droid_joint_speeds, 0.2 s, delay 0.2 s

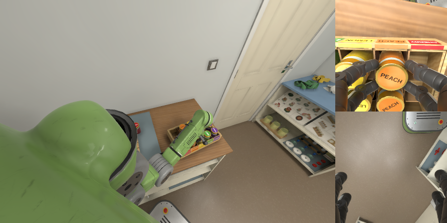R joints 30 -37 92 63 105 165 -15, 379 -371 1065, 0 0 -100, 0 100 0, 126, tips 18 -74 147, 18 74 147, -18 74 147, -18 -74 147. L joints -3 -10 50 70 121 140 105, 496 199 958, 3 8 -100, -92 38 0, 37, tips 19 27 146, 18 -26 146, -18 -27 146, -18 28 145. Torso joints 820. Base. Head 42 47. Camera 92 53 1666, 51 46 -73, 67 -74 0

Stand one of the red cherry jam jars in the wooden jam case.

[0.00, -0.01, 0.01, 0.00, 0.00, 0.00, 0.00, 0.00, 0.000, 0.000, 0.000, 0.000, 0.000, 0.000, 0.000, 0.000, 0.000, 0.000, 0.000, 0.000, 0.41, -0.40, 0.46, 0.07, -0.14, 0.23, -0.72, 0.64, 0.000, 0.005, 0.000, 0.000, 0.000, 0.000, 0.000, 0.000, 0.000, 0.000, 0.006, 0.001, 0.000, 0.000, 0.000, 0.00, 0.00, 0.00]
